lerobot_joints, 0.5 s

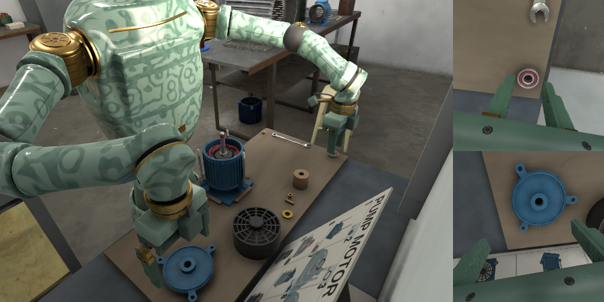R joints 81 52 -68 91 120 -121 73, 532 -327 124, -1 -1 -100, -8 100 -1, 110. L joints 85 36 -86 76 110 -100 66, 581 243 49, 0 0 -100, 8 100 0, 37. Torso joints 283. Base. Camera 802 -494 553, -54 60 -58, 77 64 -5
{"right_j1.pos": 80.7, "right_j2.pos": 52.2, "right_j3.pos": -67.9, "right_j4.pos": 91.4, "right_j5.pos": 119.8, "right_j6.pos": -120.9, "right_j7.pos": 73.0, "right_grip.pos": 100, "left_j1.pos": 85.3, "left_j2.pos": 36.1, "left_j3.pos": -85.7, "left_j4.pos": 75.6, "left_j5.pos": 110.4, "left_j6.pos": -99.9, "left_j7.pos": 65.7, "left_grip.pos": 34, "t1.pos": 283.3, "forward.pos": 0.0, "left.pos": 0.0, "turn_left.pos": 0.0}

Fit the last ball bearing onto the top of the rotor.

{"right_j1.pos": 80.7, "right_j2.pos": 52.2, "right_j3.pos": -67.9, "right_j4.pos": 91.4, "right_j5.pos": 119.8, "right_j6.pos": -120.9, "right_j7.pos": 73.0, "right_grip.pos": 100, "left_j1.pos": 84.3, "left_j2.pos": 35.7, "left_j3.pos": -85.7, "left_j4.pos": 74.8, "left_j5.pos": 109.3, "left_j6.pos": -98.9, "left_j7.pos": 64.9, "left_grip.pos": 41, "t1.pos": 283.3, "forward.pos": 0.0, "left.pos": -0.1, "turn_left.pos": 0.0}
